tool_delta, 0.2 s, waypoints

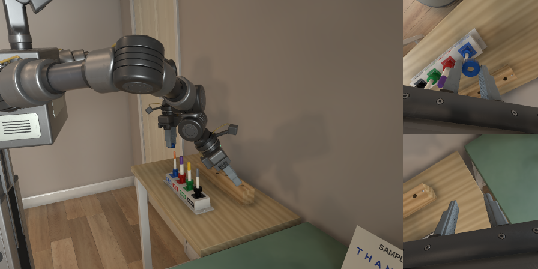R 89 406 919, 57 82 8, 15 0 -99, 45. L -132 407 1277, 0 100 0, 40 1 92, 29. Base. Camera 582, -1 28 96, 100 2 0

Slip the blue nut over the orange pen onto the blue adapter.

R500500500500500500500 L485494503500500496497 B500500500
